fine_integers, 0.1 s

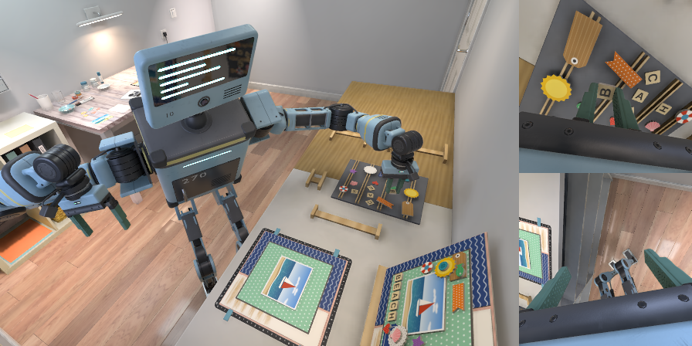R 302 -338 246, 22 13 -97, -48 -85 -22, 110. L 464 592 62, 0 1 -100, -58 -81 -1, 23. Base. Camera 958 -168 819, -71 32 -63, 46 89 -7
30192,-33807,24582,-28478,7723,-2617,11000,46355,59198,6191,-29811,9623,20,2349,0,0,0

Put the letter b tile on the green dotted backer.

30214,-33841,24581,-28474,7722,-2616,11000,46048,53713,7291,-29674,10299,-13,1760,-6,-11,1
